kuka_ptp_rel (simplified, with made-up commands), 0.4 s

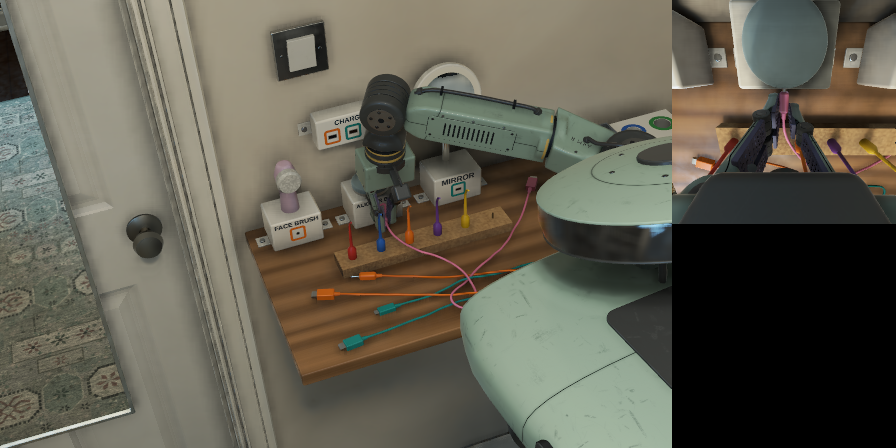R joints 50 108 -75 101 102 -96 59, 742 25 43, 18 -2 -98, -10 -100 0, 11. Torso joints 588. Base. Camera -370 500 1012, 73 -26 -63, -40 -91 -9

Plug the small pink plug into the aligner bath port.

PTP_REL {A1 -0.48, A2 -0.26, A3 -0.34, A4 -1.05, A5 -0.64, A6 0.18, A7 -0.89}
GRIP(0.4)
